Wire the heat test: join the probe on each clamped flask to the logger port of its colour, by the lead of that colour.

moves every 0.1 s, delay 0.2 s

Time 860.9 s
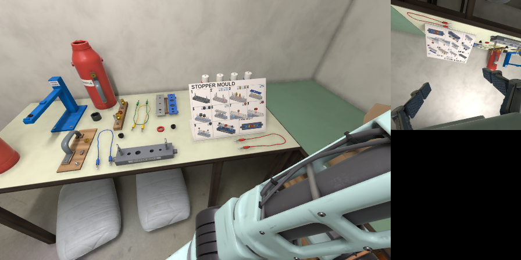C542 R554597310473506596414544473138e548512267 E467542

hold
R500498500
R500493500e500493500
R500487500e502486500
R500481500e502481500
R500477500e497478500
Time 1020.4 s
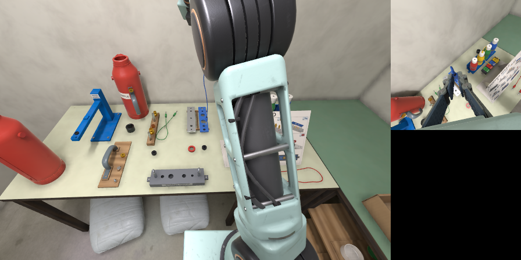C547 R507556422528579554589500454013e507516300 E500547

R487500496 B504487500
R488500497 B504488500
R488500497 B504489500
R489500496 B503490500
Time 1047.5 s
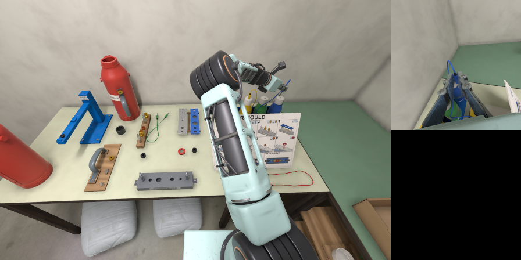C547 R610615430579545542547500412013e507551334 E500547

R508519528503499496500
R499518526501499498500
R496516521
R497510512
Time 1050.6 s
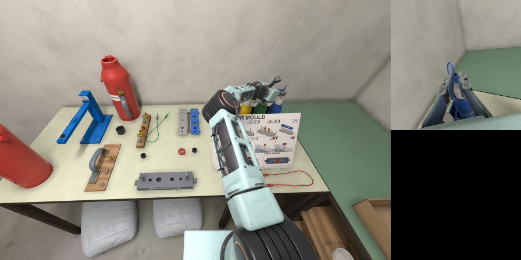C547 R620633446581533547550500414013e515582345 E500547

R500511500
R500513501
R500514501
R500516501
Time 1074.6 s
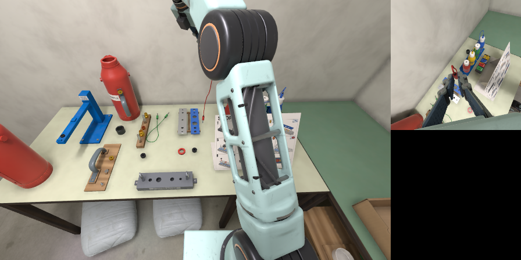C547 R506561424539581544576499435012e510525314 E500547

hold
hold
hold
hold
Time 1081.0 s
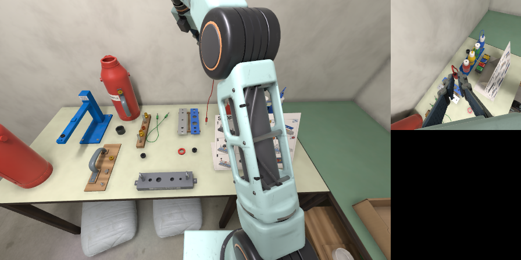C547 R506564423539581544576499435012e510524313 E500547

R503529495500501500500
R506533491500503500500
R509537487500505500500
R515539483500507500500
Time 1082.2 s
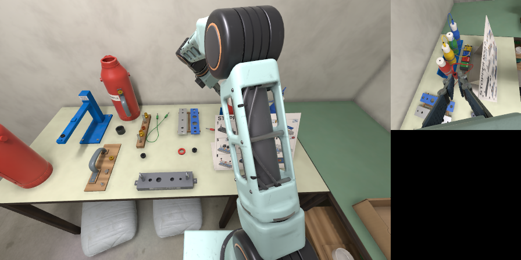C547 R527612411554579528547499412012e512524313 E500547

R545544507501516499500
R545542508501513499500
R544540509501511499500
R544539508501509499500
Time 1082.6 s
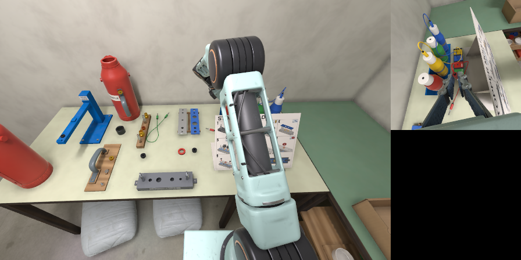C547 R549634414562578512519499402012e514538327 E500547

R542537508500506499500
R538535507500504500500
R532532506501502500500
R524526504
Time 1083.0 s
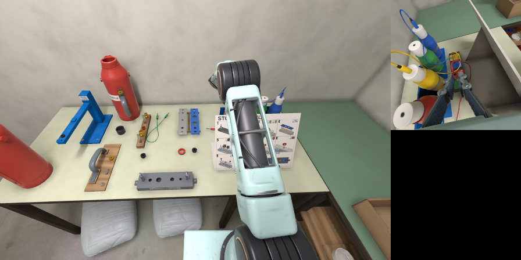C547 R568651418564577503506499400012e521553338 E500547

R518521502
R510513501
R505507500
R502504500
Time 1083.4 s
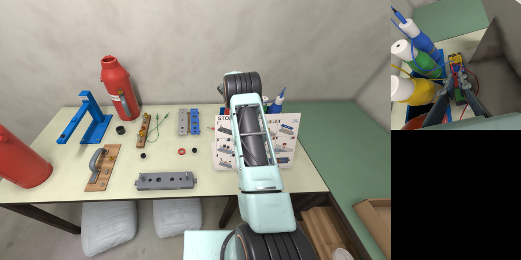C547 R578662419564577503505500400012e526563342 E500547

hold
hold
hold
R500511501
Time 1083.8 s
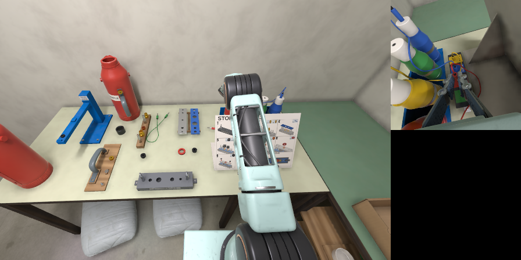C547 R579664419564577504505500400012e526564342 E500547

R500521502
R500518501
R499508500
R500504500
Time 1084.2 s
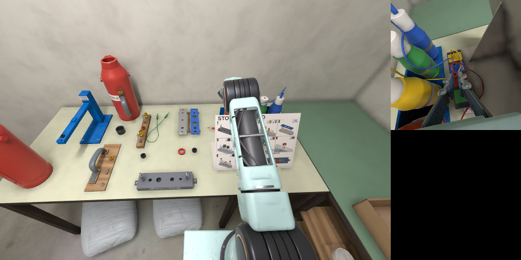C547 R579669420564577503505500400012e526568343 E500547

R500505500
R500505500
R500505500
R500504500
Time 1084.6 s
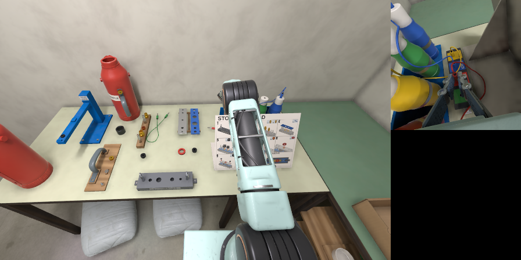C547 R578672420564577503505500400012e526570344 E500547

hold
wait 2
R500502500
R500505500
R500507500
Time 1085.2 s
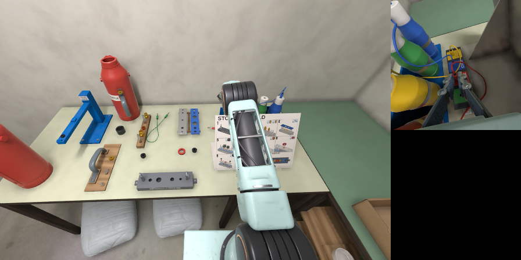C547 R578673420564577504505500400012e526571344 E500547

R500508500e506504501
R500509500e504505501
R500509500e502505501
R500509500e501505501
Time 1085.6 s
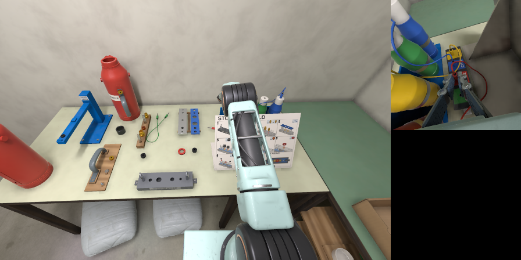C547 R579674420564576504505500400012e527572345 E500547

R500511500
R500513500
R500515500
R500517500
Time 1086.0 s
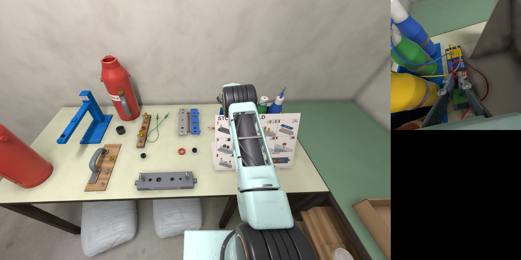C547 R579675420565576504505500400012e527574346 E500547

R501518500
R501516500
R501516500
R501516500
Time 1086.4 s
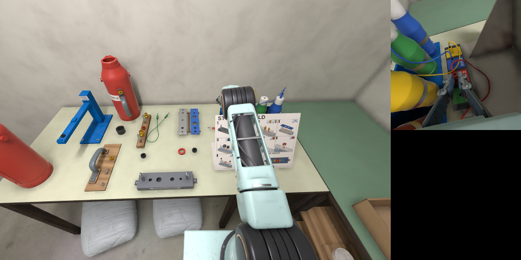C547 R578678420565576504505500400013e527576346 E500547

R501518500
R501521500
R500502501499500501500
R500499501499500502500
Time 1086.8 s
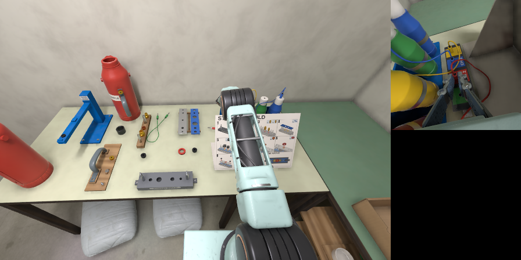C547 R579679421566575504505501400013e526577347 E500547

hold
hold
hold
hold
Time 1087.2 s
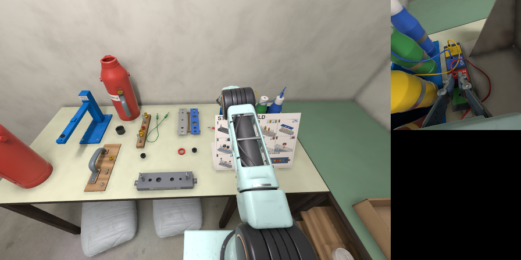C547 R578679420564576503505500400013e527576346 E500547

R500497500500500501500
R500495500
hold
hold
R500499499500500500500
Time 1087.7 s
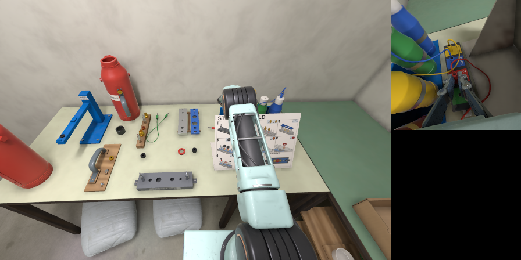C547 R578679419563577503505500400013e527576345 E500547

hold
hold
hold
R500500500500500500500
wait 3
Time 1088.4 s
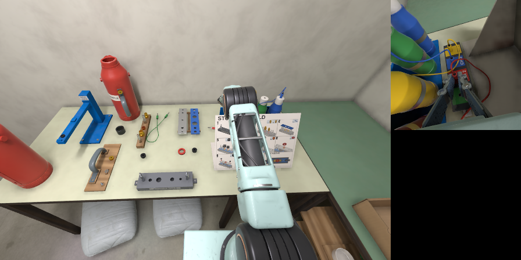C547 R579679420563578503505500400013e528576345 E500547

hold
hold
hold
hold
R500500500500500500524
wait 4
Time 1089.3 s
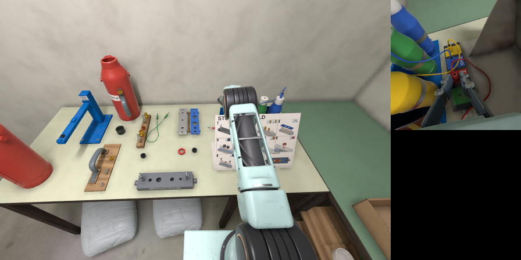C547 R579679420563578503505500400023e528576345 E500547

hold
R499499500
R496493500500500499500
R491485499
R483474499
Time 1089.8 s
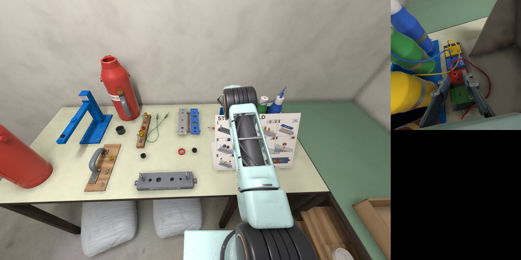C547 R578679420563578503505500400037e527575345 E500547

R477467499
R470466499500502503500
R466469499499505508500
R463476500500510517500
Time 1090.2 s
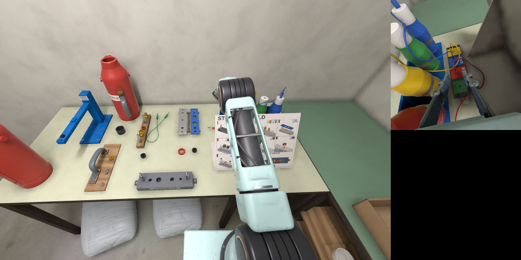C547 R570667420563577504505500400037e523567343 E500547

R460485501501515526500
R459494503504518533500
R459501506507520537500
R464510509510521538500
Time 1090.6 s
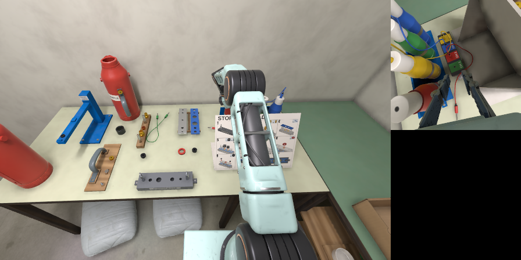C547 R553658420538592496488501401037e526560341 E500547

R470518512512521537500e552498492
R477526514513520533500e552505492
R483532514513517526500e545513494
R489533511510511517500
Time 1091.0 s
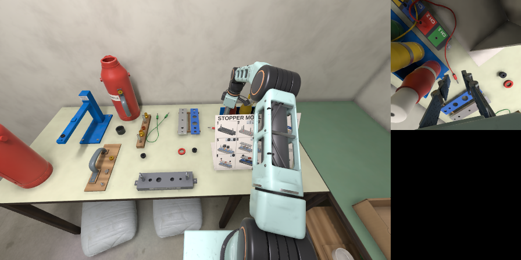C547 R538663424485599508458501409037e545558339 E500547

R493532507506507510500
R496524505503503505500
R498516502
R500508501
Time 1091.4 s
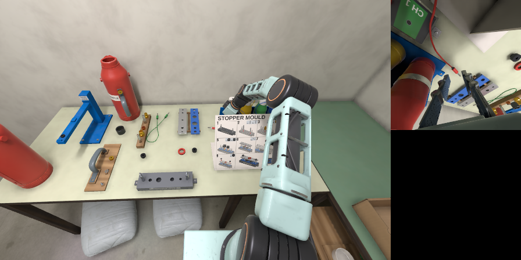C547 R533677428466591523445500417037e558565338 E500547

R500503500
hold
hold
R498505502500501500500
R496511505500502501500
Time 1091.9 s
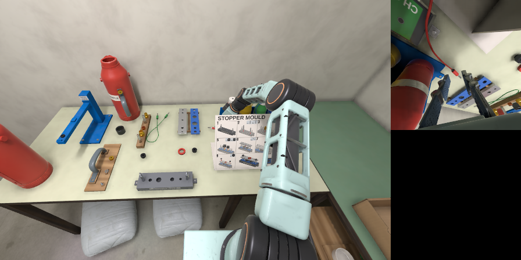C547 R533680428465591523445501417037e559568338 E500547

R493517507
R492520507500501500500
R493519505500501500500
R496515503
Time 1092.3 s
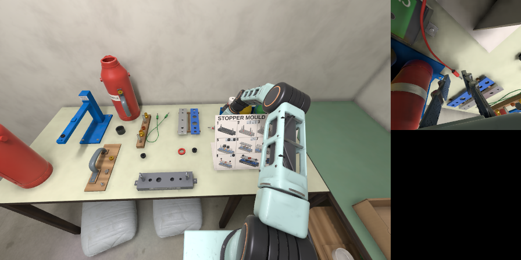C547 R531684430465591524443500417037e557572340 E500547

R499510502
R500506501
hold
hold
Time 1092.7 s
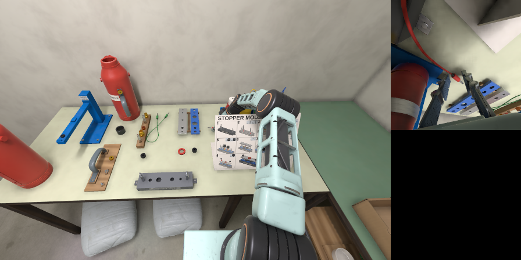C547 R529690432465591524443500418037e555579342 E500547

R500503500500500500490
R500503500500500500490
R500503500500500500490
R500503500500500500490
R500503500500500500490
